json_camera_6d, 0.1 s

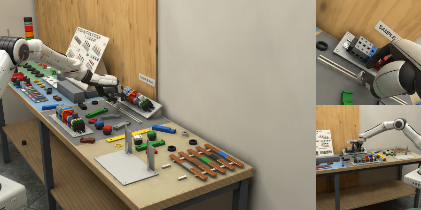R -217 -10 2078, 26 85 46, 84 -43 33, 0, tips 30 77 168, 30 122 178, 9 62 105, -14 57 94, -31 55 85. Base. Camera 1532, 0 -94 -34
{"arm": {"position": [-0.217, -0.010, 2.078], "rotation": [-0.475, -0.301, 0.827, 0.842, -0.429, 0.328], "gripper": 0.000, "thumb": [0.030, 0.077, 0.168], "index": [0.030, 0.122, 0.178], "middle": [0.009, 0.062, 0.105], "ring": [-0.014, 0.057, 0.094], "little": [-0.031, 0.055, 0.085]}, "base": [0.000, 0.000, 0.000]}

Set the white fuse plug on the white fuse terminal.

{"arm": {"position": [-0.213, 0.005, 2.086], "rotation": [-0.479, -0.299, 0.825, 0.839, -0.431, 0.332], "gripper": 0.000, "thumb": [0.030, 0.077, 0.168], "index": [0.030, 0.122, 0.178], "middle": [0.009, 0.062, 0.106], "ring": [-0.014, 0.057, 0.094], "little": [-0.030, 0.056, 0.084]}, "base": [0.000, 0.000, 0.000]}
